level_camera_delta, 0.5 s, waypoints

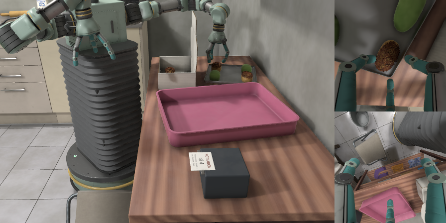R -293 341 1136, 10 99 5, 76 -11 64, 142, tips 0 -82 147, 71 41 147, -71 41 147. L 245 489 1525, -7 100 -6, -73 -10 -68, 74, tips 0 45 146, 39 -22 146, -39 -23 146. Base. Camera 1347, -1 46 89, 100 2 0

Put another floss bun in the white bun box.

R500500500t500500500m500500500 L502531492505496498508t500503500i503498500m497498500 B500500500
